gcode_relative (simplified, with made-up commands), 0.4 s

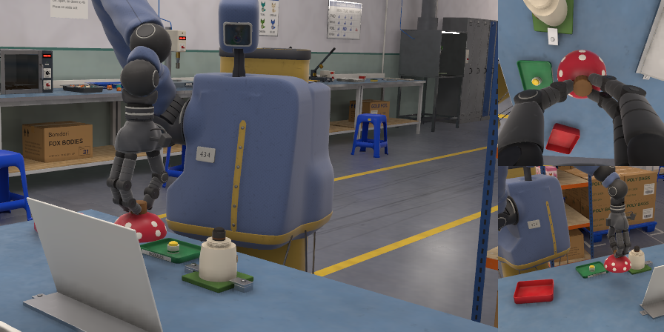R 672 60 959, 0 1 -100, 96 -28 -1, 22, tips 0 -23 175, 15 22 177, -15 22 177. Camera 1955 882 1309, -90 -40 -17, -41 91 3

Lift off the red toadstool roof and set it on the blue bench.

G91 G1 X4.2 Y-17.1 Z-64.5 A0.4 B-0.1 C-2.3 S6.8
